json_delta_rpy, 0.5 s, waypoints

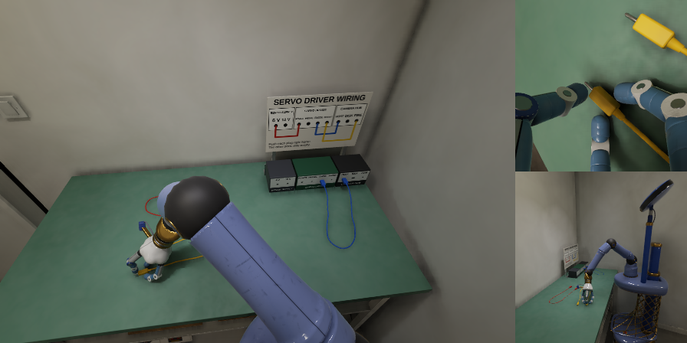R 397 458 20, -13 58 -80, 18 -78 -59, 29, tips 0 -22 146, 20 11 146, -20 10 146. Base. Camera 22 141 751, 73 -9 -68, -12 -99 0

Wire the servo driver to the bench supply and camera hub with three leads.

{"arm": {"position": {"x": 0.2, "y": 0.1, "z": -4.3}, "grip": 0.11, "thumb": {"thumb_x": 0.0, "thumb_y": 7.7, "thumb_z": 0.0}, "index": {"index_x": -6.1, "index_y": -2.7, "index_z": -0.2}, "middle": {"middle_x": 6.3, "middle_y": -2.7, "middle_z": -0.1}}}
